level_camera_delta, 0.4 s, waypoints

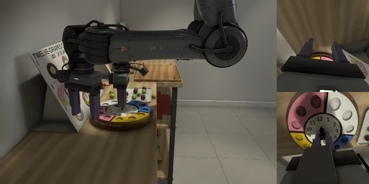R -63 342 855, 0 100 0, 7 0 100, 18. L -152 280 625, 0 100 0, -88 0 47, 59. Base. Camera 403, 0 33 94, 100 0 0

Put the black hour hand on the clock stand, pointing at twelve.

R500518500500500500492 B500500500
